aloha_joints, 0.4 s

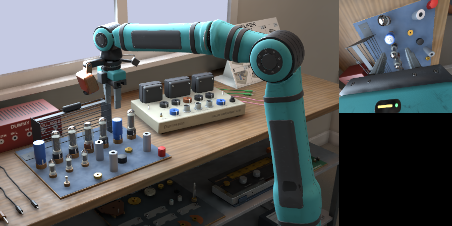R joints -9 8 90 0 83 -67, 727 109 173, 0 0 -100, -97 23 0, 52. Camera -352 1100 762, 59 -70 -40, -76 -64 1
[-0.164, 0.132, 1.564, -0.003, 1.445, -1.175, 0.47]

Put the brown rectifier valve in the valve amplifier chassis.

[-0.274, 0.218, 1.498, -0.002, 1.426, -1.091, 0.47]
